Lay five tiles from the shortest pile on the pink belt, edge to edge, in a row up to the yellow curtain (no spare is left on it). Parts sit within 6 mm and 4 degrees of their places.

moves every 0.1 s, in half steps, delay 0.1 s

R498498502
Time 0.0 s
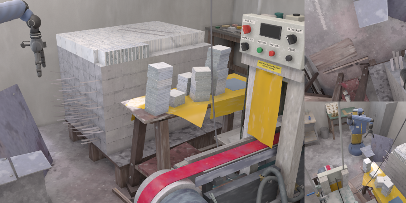C522 R340641712500600500475500597152t500408677i515590678m485590678e305554608

R498494500
R496488500e502494502
R496478502e504482502
R496468502e504472504
R498462502e504466504
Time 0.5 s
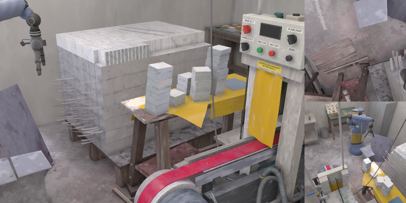C522 R340636712500600500475500597152t500408677i515590678m485590678e305550608

R498454500e502462504
R496444500e498458504
R496450502e500460504
R498454502e502462504
R498458502e502464504
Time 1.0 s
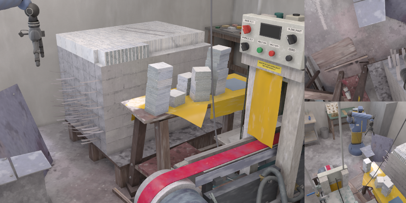C522 R340623712500600500475500597152t500408677i515590678m485590678e305538608

R498460502e502466504
R496462502e504466504
R496460502e504464502
R496458502e504464502
R498458500e504464502
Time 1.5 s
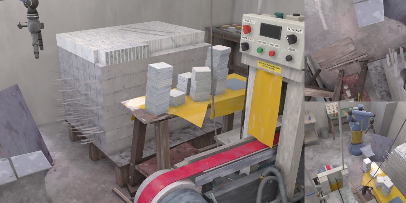C522 R340613712500600500475500597152t500408677i515590678m485590678e305527608

R498456500e502462504
R496458502e502464504
R496460502e504466504
R496460502e504466504
R498458502e502464504
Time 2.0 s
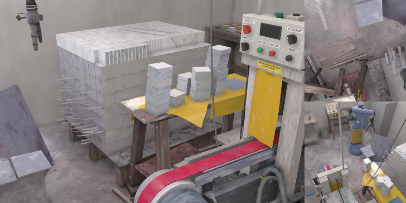C522 R340602712500600500475500597152t500408677i515590678m485590678e305516608

R498458502e502464504
R496460502e504464502
R496460502e504464502
R496458500e504464502
R496458500e504464502
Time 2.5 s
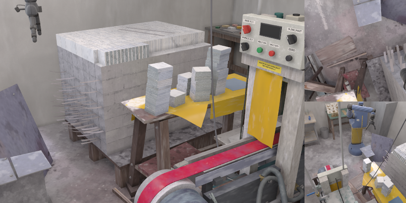C522 R340591712500600500475500597152t500408677i515590678m485590678e305505608

R496458502e504464504
R498462502e506466504
R498472502e508470502
R496482502e506482502
R496490502
